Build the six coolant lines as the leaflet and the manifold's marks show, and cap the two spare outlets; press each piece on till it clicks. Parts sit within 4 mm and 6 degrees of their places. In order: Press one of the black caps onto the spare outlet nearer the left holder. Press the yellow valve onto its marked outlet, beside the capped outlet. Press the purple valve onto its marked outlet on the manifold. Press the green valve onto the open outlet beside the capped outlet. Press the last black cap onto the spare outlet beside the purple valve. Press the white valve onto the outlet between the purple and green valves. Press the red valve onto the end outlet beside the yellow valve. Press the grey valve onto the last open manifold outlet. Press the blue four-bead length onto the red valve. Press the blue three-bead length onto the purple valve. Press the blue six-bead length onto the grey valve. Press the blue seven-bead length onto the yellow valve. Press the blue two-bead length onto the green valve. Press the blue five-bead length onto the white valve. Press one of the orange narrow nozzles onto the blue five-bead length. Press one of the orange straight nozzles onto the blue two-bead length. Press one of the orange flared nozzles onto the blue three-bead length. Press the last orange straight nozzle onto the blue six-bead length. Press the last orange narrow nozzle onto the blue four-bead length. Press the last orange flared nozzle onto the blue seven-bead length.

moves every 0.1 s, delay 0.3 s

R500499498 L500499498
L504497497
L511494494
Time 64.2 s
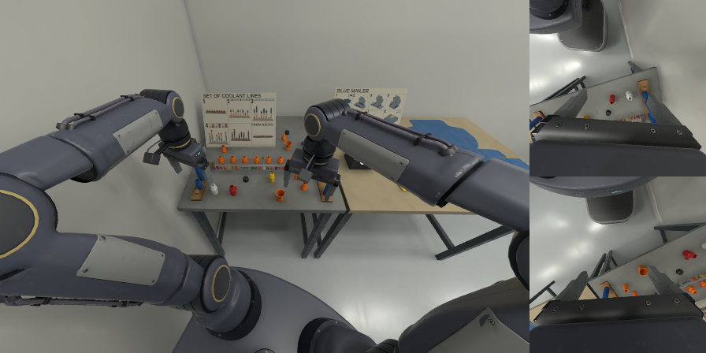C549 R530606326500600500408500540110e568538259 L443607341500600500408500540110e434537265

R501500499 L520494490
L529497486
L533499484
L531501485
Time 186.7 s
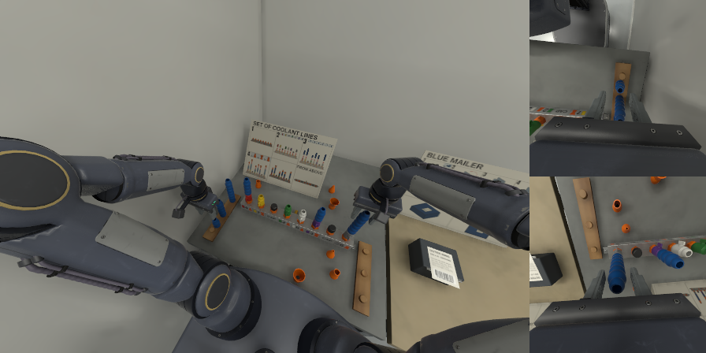C549 R580632319500600500408500540045e585539248 L448647334500600500408500540043e434537277

R489506464 L516490544
R490528465 L516491545
R491540469 L514494539
R492542471 L511497532
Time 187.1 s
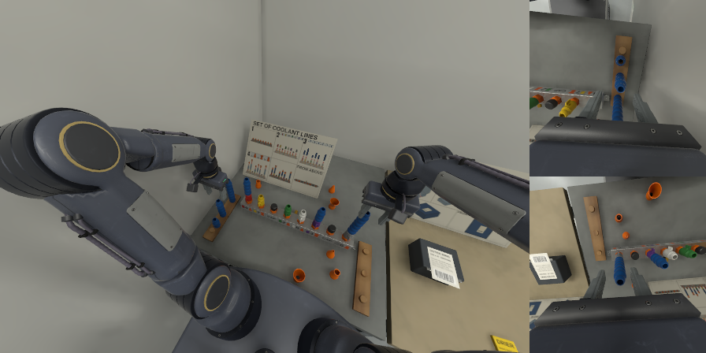C549 R577623308500600501408500540045e583537235 L454642354500600499408500540057e441537292

R493542474 L507499522
R494539479 L505501514
R496531487 L503502506
R498523493
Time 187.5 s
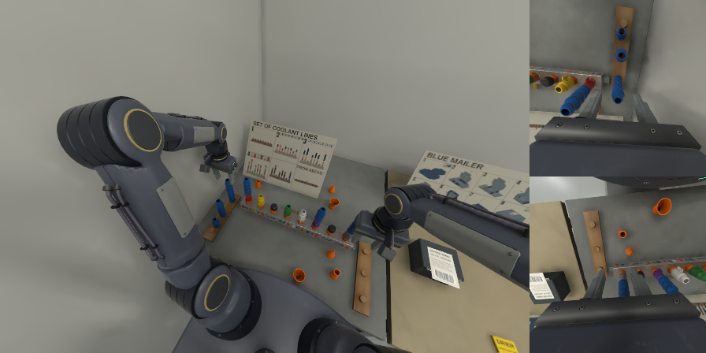C549 R573641296500600500408500540045e583537233 L459641368500600499408500540057e447540303

R499512497
hold
hold
hold
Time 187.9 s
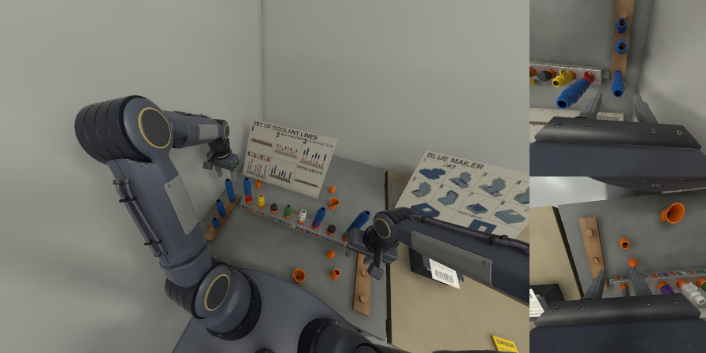C549 R572651293500600500408500540045e584537238 L460642370500600500408500540057e448540305

R500500499
hold
L499499499
L499498498
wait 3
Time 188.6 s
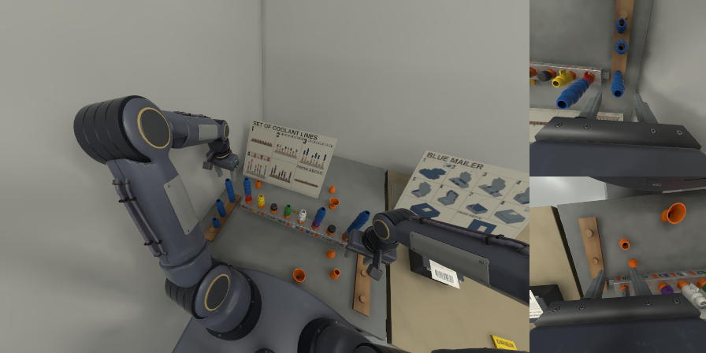C549 R572651293500600500408500540045e584537239 L460641370500600500408500540057e448540305

L500508499
L500517499
L500526499
L500530499
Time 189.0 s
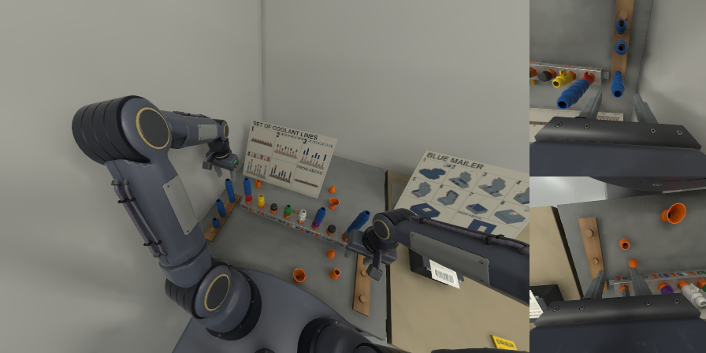C549 R572651293500600500408500540045e584537239 L460643370500600500408500540057e448541305

L500529498
L499522499501500500460
L500514499501500500460
L500507499500500500460
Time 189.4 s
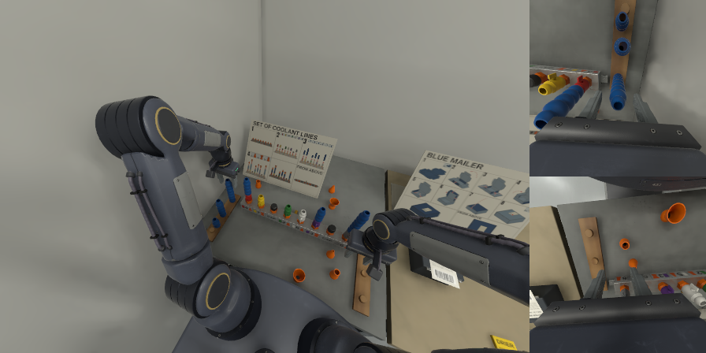C549 R572651293500600500408500540045e584537238 L460655369500600500408500540057e450544312

L500502499
L500500499500500500460
hold
hold
